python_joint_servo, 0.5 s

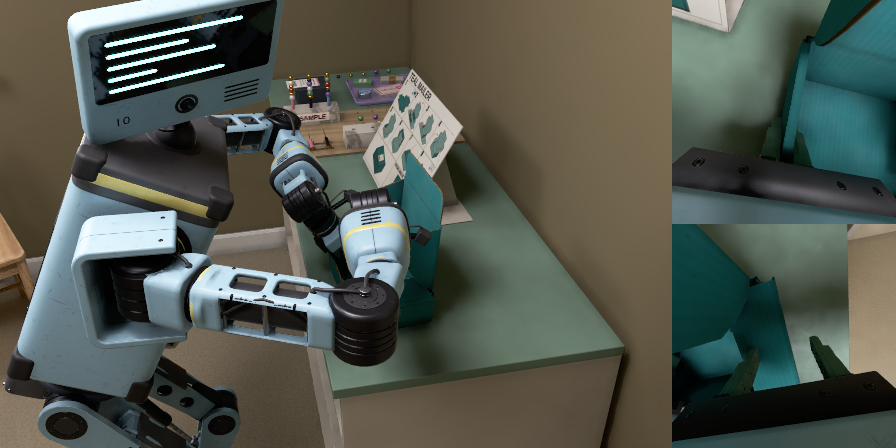R joints 115 31 -89 112 79 -89 78, 475 -96 93, 14 0 -99, 5 -100 0, 70. L joints 100 40 -96 130 33 -90 97, 464 146 26, 57 4 -82, 7 -100 0, 9. Torso joints 387. Base. Camera 232 -1115 918, 12 84 -53, 98 -17 -5
right.servo_j([2.008, 0.533, -1.561, 1.949, 1.376, -1.545, 1.363])
right.gripper.move(0.070)
left.servo_j([1.748, 0.702, -1.668, 2.273, 0.584, -1.569, 1.689])
left.gripper.move(0.009)
torso.move(0.387)
base.move(0.000, 0.000, 0.000)

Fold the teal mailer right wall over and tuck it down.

right.servo_j([1.928, 0.590, -1.506, 1.967, 1.367, -1.392, 1.309])
right.gripper.move(0.091)
left.servo_j([1.739, 0.700, -1.681, 2.272, 0.550, -1.568, 1.697])
left.gripper.move(0.007)
